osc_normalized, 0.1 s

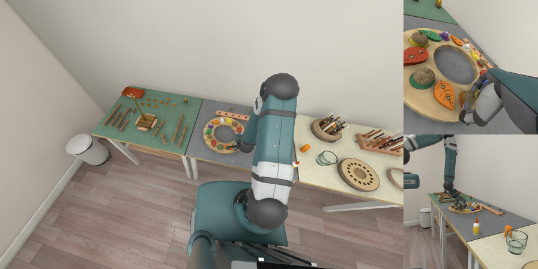R 468 -18 27, 0 0 -100, 100 -8 0, 15, tips 17 25 107, 17 67 108, 6 44 66. Base. Camera 9 178 873, 53 4 -85, 7 -100 0

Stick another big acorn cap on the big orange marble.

[0.000, 0.000, 0.000, 0.000, 0.000, 0.000, 0.64, 0.000, -0.015, 0.003, -0.001, 0.013, 0.001, 0.000, 0.000, 0.000, 0.000, 0.000, 0.000]
